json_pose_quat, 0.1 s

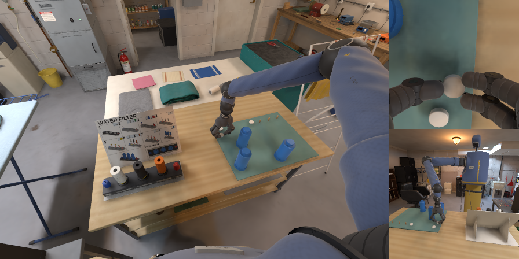R 804 -307 37, 1 0 -100, -8 100 0, 20, tips 0 -24 159, 15 18 160, -15 19 160. Head -9 48. Camera 137 -20 878, 66 -10 -75, -16 -99 0
{"arm": {"position": [0.804, -0.307, 0.037], "rotation": [0.004, -0.041, 0.999, 0.000], "gripper": 0.020, "thumb": [0.000, -0.024, 0.159], "index": [0.015, 0.018, 0.160], "middle": [-0.015, 0.019, 0.160]}, "head": [-0.161, 0.835]}

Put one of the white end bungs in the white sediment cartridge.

{"arm": {"position": [0.799, -0.295, 0.067], "rotation": [0.003, -0.041, 0.999, 0.001], "gripper": 0.006, "thumb": [0.000, -0.022, 0.157], "index": [0.015, 0.016, 0.159], "middle": [-0.015, 0.017, 0.159]}, "head": [-0.160, 0.833]}
